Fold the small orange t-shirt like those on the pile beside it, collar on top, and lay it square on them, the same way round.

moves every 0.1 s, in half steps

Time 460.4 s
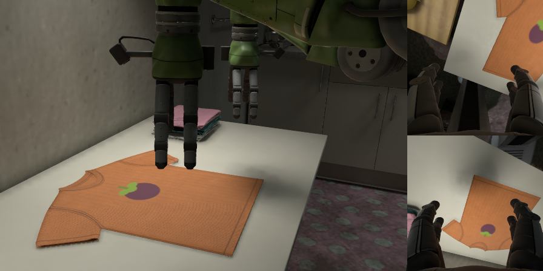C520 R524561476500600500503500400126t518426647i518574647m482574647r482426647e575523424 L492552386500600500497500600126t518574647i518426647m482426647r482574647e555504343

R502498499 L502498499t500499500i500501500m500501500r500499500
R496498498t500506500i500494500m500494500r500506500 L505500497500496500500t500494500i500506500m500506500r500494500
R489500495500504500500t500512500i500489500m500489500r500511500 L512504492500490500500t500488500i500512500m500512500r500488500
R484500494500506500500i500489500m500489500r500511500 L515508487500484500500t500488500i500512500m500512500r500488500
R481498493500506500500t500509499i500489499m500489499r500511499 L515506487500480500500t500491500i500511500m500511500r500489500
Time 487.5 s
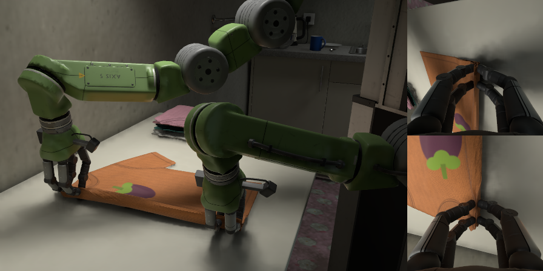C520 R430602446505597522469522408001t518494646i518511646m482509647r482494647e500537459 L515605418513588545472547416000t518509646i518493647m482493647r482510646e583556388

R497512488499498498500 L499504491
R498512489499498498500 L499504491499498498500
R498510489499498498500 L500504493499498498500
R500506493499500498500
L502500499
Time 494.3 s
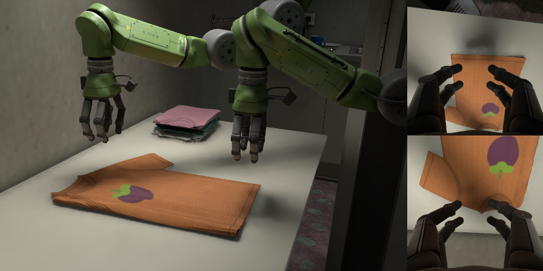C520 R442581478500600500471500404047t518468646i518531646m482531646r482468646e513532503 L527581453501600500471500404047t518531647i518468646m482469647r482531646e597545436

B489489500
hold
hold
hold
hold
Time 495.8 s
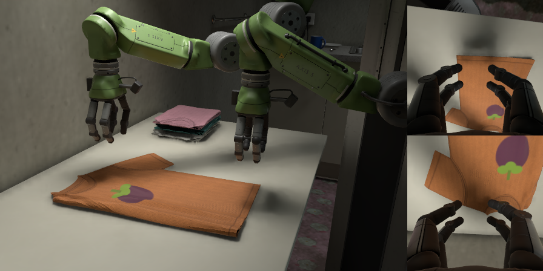C520 R444584482500600500471500404047t518468646i518531646m482531646r482468646e515535507 L529584456501600500471500404047t518531647i518468646m482469647r482531646e599548440

R501540497e497542499 L502540499e497542499
R502530499e497532499 L502530499e498532501
hold
L503500501
hold
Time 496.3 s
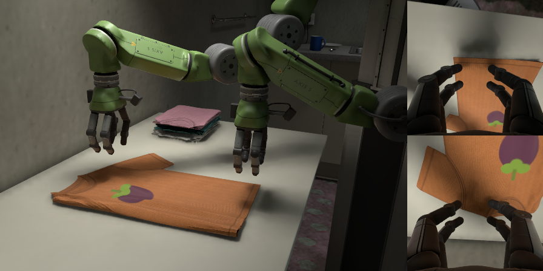C520 R443590482500600500471500404047t518468646i518531646m482531646r482468646e515542507 L528590456501600500471500404047t518531647i518468646m482469647r482531646e599554440

hold
hold
R497508499 L496510498
R493518500 L491520497
R490528500500502500500 L488528496e493512500
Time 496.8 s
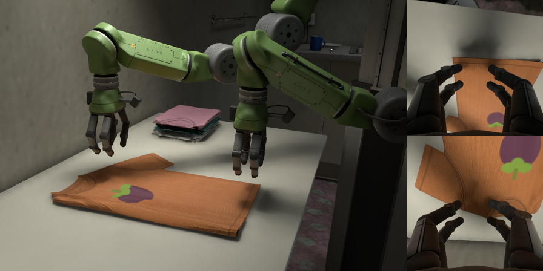C520 R443592482501600500472501404047t518468646i518531646m482531646r482468646e514542507 L528592456501600500471500404047t518531647i518468646m482469647r482531646e598556440

R490530500 L489532495e499508498
R496534501498502501500e494504499 L493536497499502503500e503510498
R498534501498502501500e501506502 L497534499e504506499
R501534502e501502502 L500534500e504514499
R503532501 L502532499
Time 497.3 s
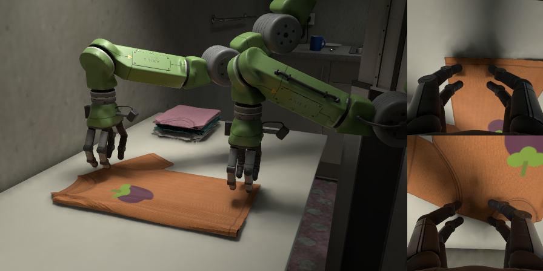C520 R441601482501600500470500405047t518468646i518531646m482531646r482468646e513543507 L525601455500600500470500405047t518531647i518468646m482469647r482531646e598558439

R502526499 L502526499
R502520499 L503522501
R500510500
hold
R503498501
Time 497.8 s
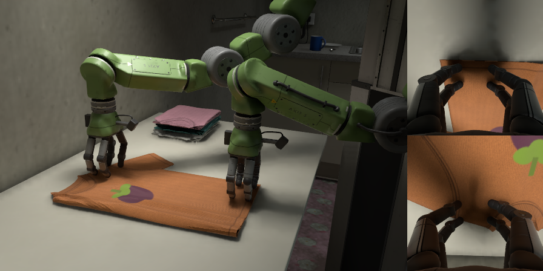C520 R440606482500600500470500405047t518468646i518531646m482531646r482468646e513544507 L525606455500600500470500405047t518531647i518468646m482469647r482531646e599560439

L502500499
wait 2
R503500501 L503500501
R503502501 L503504501
R503506501 L503508501
R502506499 L502508499
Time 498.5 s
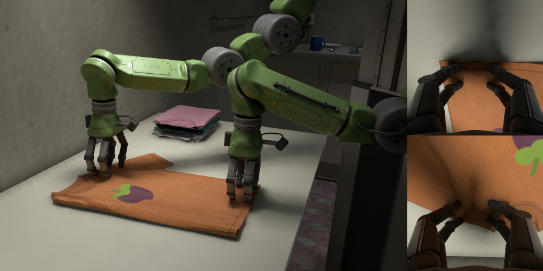C520 R441607482500600500470500405047t518468646i518531646m482531646r482468646e514544507 L525607455500600500470500405047t518531647i518468646m482469647r482531646e599561439

R502506499 L502506499
R503506501t500503500i500495500m500495500r500505500 L502508499
R503508501t500508499i500489498m500489498r500511498
Rt500512497i500483496m500483496r500517496 Lr500499500
R503508501t500509498i500487497m500488497r500512497 L502506499i500501501
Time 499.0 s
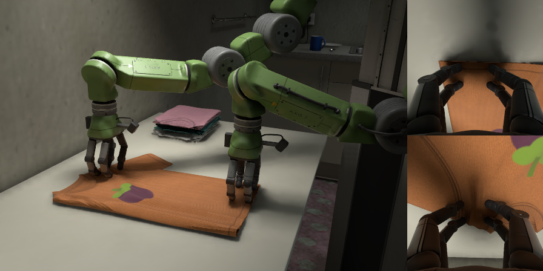C520 R441607482500600500470500405031t518475645i518523645m482522645r482477645e513544507 L525607455499600500470500405046t518531646i518469646m482469646r482531646e599561439

Rt500505500i500494500m500495500r500506500
Ri500500502m500501502r500500502 Lr500500501
R503504501t500499502i500502502r500498502
Rt500500501 Lm500501501
Rm500502501r500498501
Ri500502501r500498501
R502506499t500506499i500492498m500492498r500508498 Lt500495500i500505500m500505500r500495500
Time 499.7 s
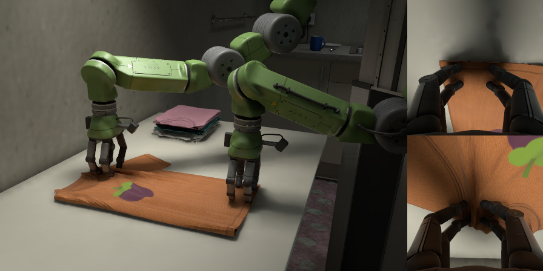C520 R441607482500600500470500405021t518480645i518517645m482517645r482482645e513544507 L525607455499600500470500405046t518531646i518469647m482469647r482531647e599561439

R502506496t500517494i500478491m500478491r500522491 L502506496m500506500
R501506494t500527487i500465480m500465480r500535480 L500506493t500495500i500505500r500495500
R500504493t500525487i500467479m500467479r500533479 L502506492t500495500i500505500m500506500r500495500
R500504493i500470481m500469481r500531481 L502506492t500495500i500505500m500506500r500495500
R500504493 L502506492t500495500i500505500m500506500r500495500
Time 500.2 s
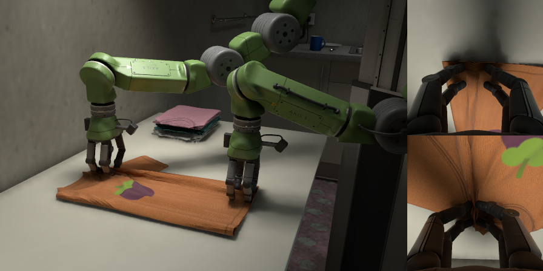C520 R440608481500600500470500405001t518490642i518508642m482508642r482491642e513543506 L525607454499600500470500405033t518523647i518475646m482476647r482524647e599561439

R500504493t500522489r500532481 L502506492t500495500i500505500m500506500r500495500
R502506492t500522488i500469480 L502506492t500495500i500505500m500505500r500495500
R502506492m500469480 L500506493t500495500i500504500m500505500r500495500
R502508492t500522487i500468479r500533479 L500506493t500495500i500504500m500505500r500495500
R500506493500500500500m500468479 L502506492t500495500i500504500m500505500r500495500
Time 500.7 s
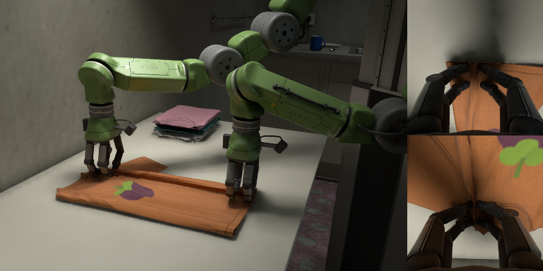C520 R440608479500600500470500405001t519490643i518508642m482508642r482491643e512542505 L524607452499600500470500405019t518516646i518481646m482483647r482517646e599561439

R501506494 L500508490t500495500i500504500m500505500r500496500
R501508494 Lt500495500i500504500m500505500r500496500
R502508492 L502506492t500496500m500505500r500496500
R502506492 L502506492t500496500i500503500m500504500r500496500
R502506492 L500508490t500496500i500503500m500505500r500496500
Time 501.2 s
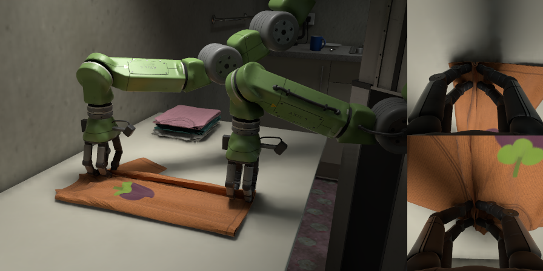C520 R439608477500600500470500405001t519490643i518508642m482508642r482491643e511542504 L524607451499600500470500405007t518509646i518486646m482489646r482511646e599561439

R501506494 L500506493t500496501i500503501r500496501
Lt500496501i500503501m500504501r500496501
Lt500496500i500504500m500500499r500495500
Lt500494500i500506500r500494500
Li500504499m500501499r500493499
Lt500498499i500502499m500501499r500493499
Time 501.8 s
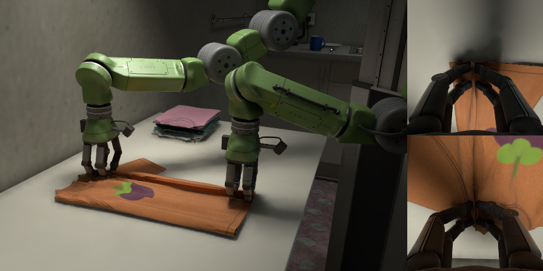C520 R439608476500600500470500405001t519490643i518508642m482508643r482491643e511541504 L523607450499600500470500405003t518504648i518486648m482487647r482506648e598560439

R504508499 L504508499t500492496i500511496m500510497r500490496
Lt500480488i500528486m500527486r500474484
Lt500470481i500541474m500540474r500462471
Lt500468477i500545469m500544469r500458466
Lt500468478
Lm500543470r500459467
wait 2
R502500496 L502504499
R502490492501498502500 L502500496502498499500
R499482488 L501496494
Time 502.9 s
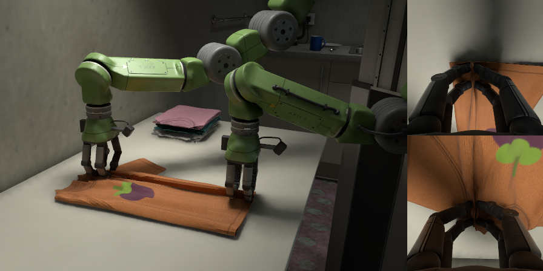C520 R439607476500600500470500405001t519490643i518508643m482508643r482491643e511541504 L523607449500600500470500405001t518503647i518486647m482488647r482505647e598560439

R498478487501496502500 L502492492501498502500
R499474484501496504500 L502488492501496504500
R499472481 L502486492501496504500
R499472481501498504500 L502486492501496504500
R495470479501496504500 L500488490501496504500
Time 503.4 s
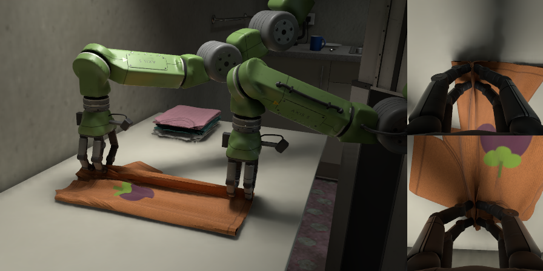C520 R438601471497600501472500404001t519490643i518508643m482508643r482491643e511539502 L523604447497600501473500404001t518503647i518486647m482488647r482505647e599560438

R499474477502496503500 L499488488501496504500
R498470475503496505500 L499486488502496506500
R499468477502496506500 L499486488502496506500
R499466474502494506500 L502484489501496504500
R499466474501494504500 L501484487501496504500
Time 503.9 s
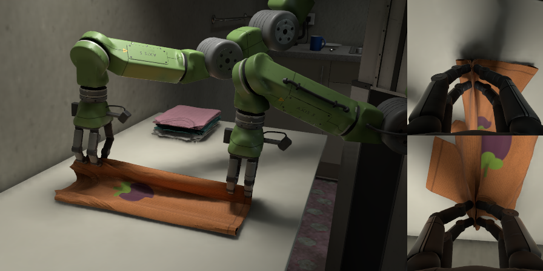C520 R437594465492600502476500403001t519490643i518508643m482508643r482491643e511537498 L522601444493600502476500403001t518503647i518486647m482488647r482505647e601560438

R498466472501496504500 L501484487502496506500
R500466471502496506500 L501484487502494506500
R501466473502494506500 L501484487502494506500
R501464473502494506500 L501484487499494506500
R503464472500496507500 L501484487499496506500
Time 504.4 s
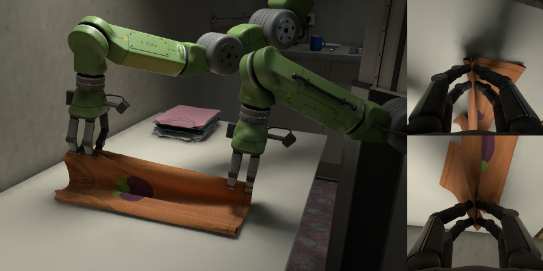C520 R436586458488599503481501402001t519490643i518508643m482508643r482491643e510533494 L522597441488599503481500402001t518503647i518486647m482488647r482505647e603560437

R502466474500496507500 L501484487502496506500
R502468474501494504500 L504484488502496506500
R502466474501494504500 L504486488501496504500
R503470476501496504500 L502486489501496504500
R504472478501496504500 L503486491501496504500
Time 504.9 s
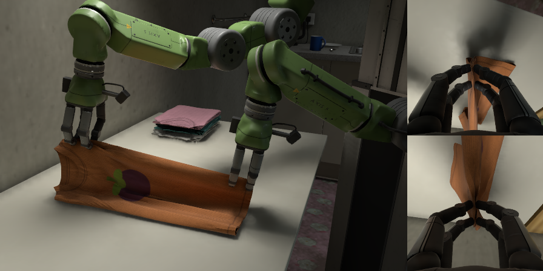C520 R436577451483598503485500401001t519490643i518508643m482508643r482491643e511530490 L522593438483598503484500401001t518503647i518486647m482488647r482505647e605560437

R505472479501496504500 L503486491501496504500
R505474482501496504500 L503488491501496504500
R505478482501498504500 L503490493501496504500
R505480482501498504500 L503492493
R504480485 L503492493499498503500
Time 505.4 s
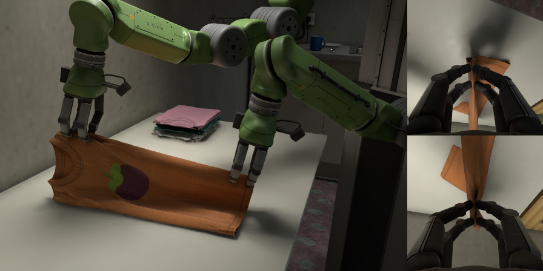C520 R436572446479598503488500401001t519490643i518508643m482508643r482491643e512528487 L522590435479598503488501401001t518503647i518486647m482488647r482505647e606560437

R505482489501498502500 L503492493499498503500
R504486492499498503500 L502492496499498503500
R504492495
R502496499500498500500
hold
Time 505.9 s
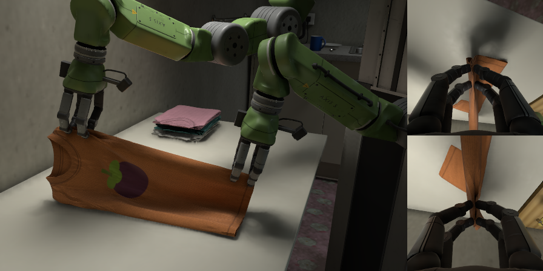C520 R437569444477597503489500401001t519490643i518508643m482508643r482491643e512527486 L523589434478597503489500401001t518503647i518486647m482488647r482505647e607560437

hold
R503498501
hold
hold
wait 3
R501504504498500501500 L501502502491496501500
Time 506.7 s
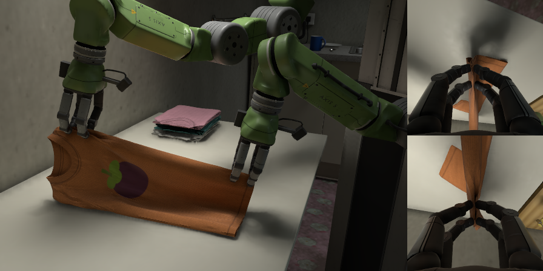C520 R437569444478597503489500401001t519490643i518508643m482508643r482491643e512527486 L522589434478597502489500401001t518503647i518486647m482488647r482505647e607560437

R500508507496500501500 L501506504482496502500
R500512510 L502508506478496503500
R499514513496502498500 L500508507477496501500
R500516514494502499500 L500510507477496501500
R500514514494502499500 L500510507477498501500
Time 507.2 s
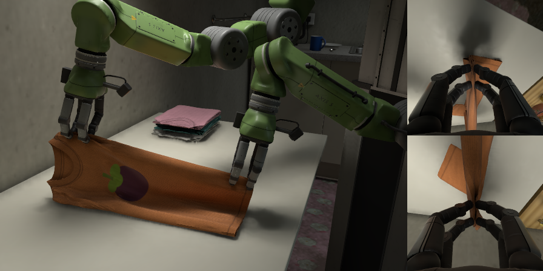C520 R436573446478598499488496401001t519490643i518508643m482508643r482491643e512530488 L522592435476596482493480402000t518503647i518486647m482488646r482505647e608560437

R500514514494502499500t500523488 L502510506478498500500
R501514516494502499500 L502510506481500501500
R503514519494502499500 L501510509483500500500
R502512521494502499500i500467478m500467478 L502508511484500501500
R503514522494504499500t499523486r500533478 L502508511484502501500
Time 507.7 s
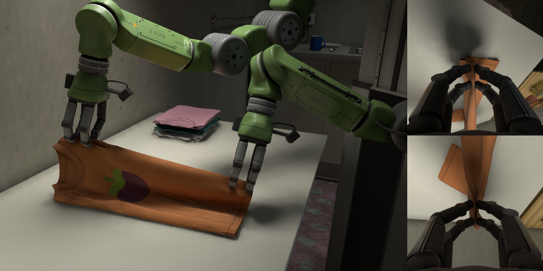C520 R436577450479598494486491401001t519491644i518508643m482508643r482491643e513534492 L522594436476591467493464407000t518503647i518487647m482488646r482505647e607561438

R504514524493504500500 L502508511486502500500
R504514527493504497500 L503508512487502499500i500544470
R504514527493502497500 L503506515490502500500
R504516527494502499500 L502506513492502498500
R504518527496504498500 L503508512493504497500
